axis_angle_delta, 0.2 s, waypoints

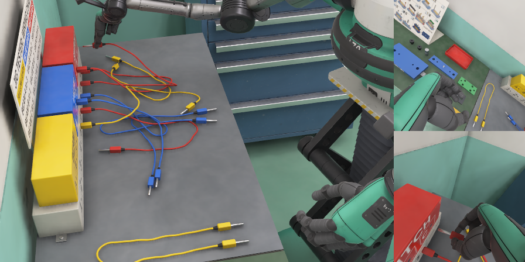R 499 -716 116, 34 -10 -94, -26 -96 0, 2, tips 15 34 123, 16 58 125, 7 45 63, -10 42 56, -22 41 51. L 422 304 318, 14 -81 -57, -81 -42 40, 25, tips 15 -26 124, 21 -67 126, 4 -67 125, -12 -68 122, -27 -69 109. Base. Camera 804 769 939, -30 -72 -62, -91 41 -3

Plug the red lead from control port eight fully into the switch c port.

right position: 0.5 -0.2 0.0; rotation: -0.37 0.78 0.50 0.6; gripper: 0.0; thumb: 0.2 1.4 -0.5; index: 0.3 -1.4 -0.5; middle: 0.0 0.0 0.0; ring: -0.1 0.0 0.0; little: 0.1 -0.1 0.1
left position: 0.0 0.0 0.0; gripper: 2.6; middle: 0.0 0.0 0.0; ring: 0.0 0.0 0.0; little: 0.0 0.0 0.0
